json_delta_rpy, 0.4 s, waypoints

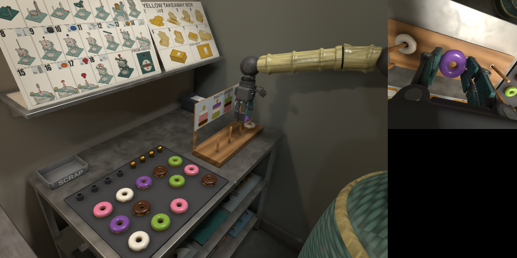R 798 -284 151, -1 1 -100, -37 93 2, 49. Base. Camera 30 417 647, 75 -44 -49, -48 -87 4

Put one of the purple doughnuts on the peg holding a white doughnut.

{"arm": {"position": {"x": 69.9, "y": -120.5, "z": -0.9}, "rotation": {"roll": -0.4, "pitch": -0.5, "yaw": 0.4}, "grip": 0.43}}
